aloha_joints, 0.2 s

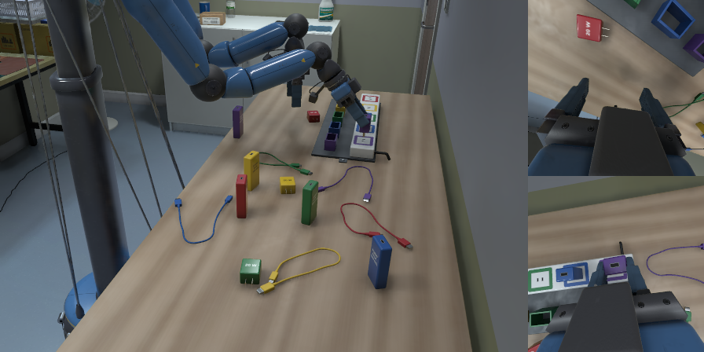R joints -17 24 80 -25 -73 35, 688 -128 961, 59 -24 -77, -32 -95 5, 37. L joints -17 19 96 0 -115 17, 519 82 958, 0 0 -100, 0 -100 0, 94. Torso joints 745. Base. Camera 276 -1391 1478, 9 88 -48, 100 -10 0
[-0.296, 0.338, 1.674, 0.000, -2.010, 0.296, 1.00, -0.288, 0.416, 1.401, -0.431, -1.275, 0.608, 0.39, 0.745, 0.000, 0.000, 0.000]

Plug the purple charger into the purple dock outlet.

[-0.296, 0.338, 1.674, 0.000, -2.010, 0.296, 1.00, -0.298, 0.420, 1.363, -0.419, -1.225, 0.662, 0.29, 0.745, 0.000, 0.000, 0.000]
